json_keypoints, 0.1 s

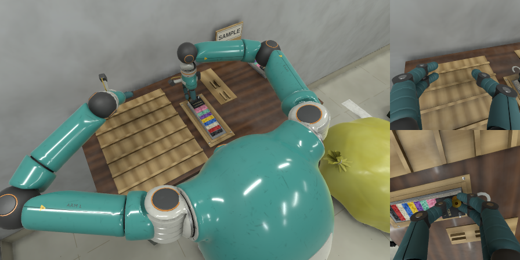R 496 -84 60, -1 -1 -100, 98 -21 -1, 8, tips 0 -13 146, 12 12 147, -12 13 147. L 558 193 185, 72 -23 -65, -30 -95 0, 63, tips 0 41 146, 12 -40 147, -12 -40 146. Base. Camera -96 240 811, 49 -28 -83, -53 -85 -3
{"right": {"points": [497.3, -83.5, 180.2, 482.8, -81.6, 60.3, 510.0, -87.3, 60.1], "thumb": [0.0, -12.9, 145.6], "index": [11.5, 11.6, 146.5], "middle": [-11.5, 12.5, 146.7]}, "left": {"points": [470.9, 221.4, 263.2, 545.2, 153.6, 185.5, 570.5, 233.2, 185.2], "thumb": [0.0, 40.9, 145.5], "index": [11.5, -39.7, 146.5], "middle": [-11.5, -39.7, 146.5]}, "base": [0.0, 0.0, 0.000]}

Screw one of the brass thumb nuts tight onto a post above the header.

{"right": {"points": [496.7, -82.9, 180.2, 488.9, -76.9, 60.2, 504.0, -90.0, 60.2], "thumb": [0.0, -2.9, 141.6], "index": [11.5, 5.7, 144.5], "middle": [-11.5, 3.5, 143.6]}, "left": {"points": [470.9, 221.3, 263.2, 545.1, 153.5, 185.4, 570.5, 233.2, 185.1], "thumb": [0.0, 41.1, 145.5]}}
